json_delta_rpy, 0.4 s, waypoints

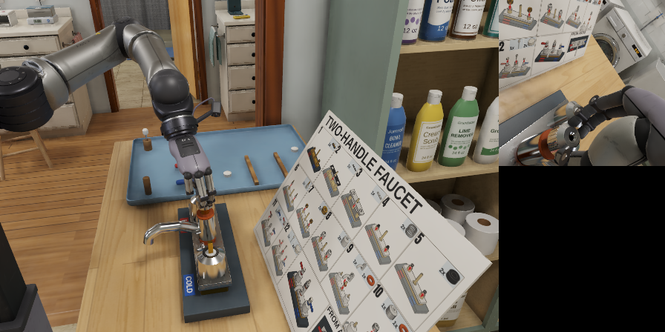R -112 -477 1026, 0 -3 -100, -98 -21 1, 22, tips 13 20 105, 20 56 105, 5 53 105, -8 36 47. Base. Camera -715 -450 1438, 85 -16 -50, -19 -98 -1

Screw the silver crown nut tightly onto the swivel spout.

{"arm": {"position": {"x": 0.7, "y": 0.3, "z": -8.0}, "rotation": {"roll": -0.2, "pitch": -0.2, "yaw": -17.4}, "grip": 0.09, "thumb": {"thumb_x": 1.9, "thumb_y": 18.4, "thumb_z": -4.9}, "index": {"index_x": -1.2, "index_y": -9.7, "index_z": -2.6}, "middle": {"middle_x": -1.0, "middle_y": -9.4, "middle_z": -3.7}, "ring": {"ring_x": 0.0, "ring_y": 0.0, "ring_z": -0.1}}, "base": {"forward": 0.0, "left": -0.2, "turn_left": 0.0}}
